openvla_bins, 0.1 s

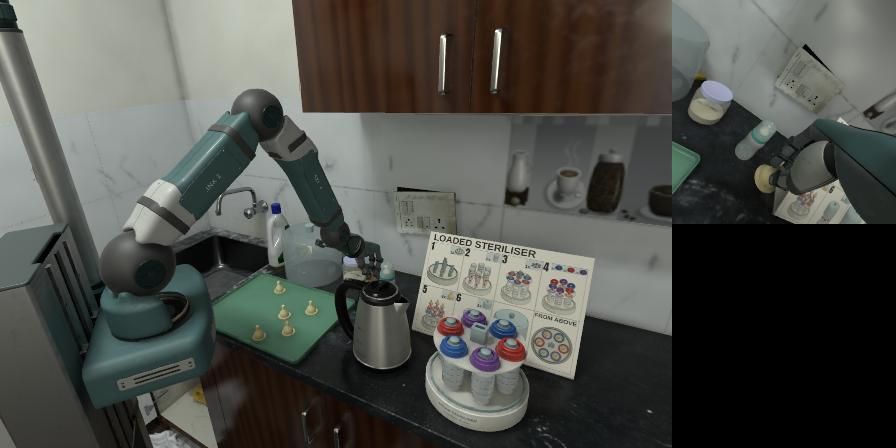R 103 146 1139, 18 86 48, 70 -45 56, 4, tips 15 37 125, 24 56 126, 7 57 126. Base. Camera 752, -7 -92 -38

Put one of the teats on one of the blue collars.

143 124 118 129 134 130 0 128 128 128 128 128 128 128 128 128 128 128 128
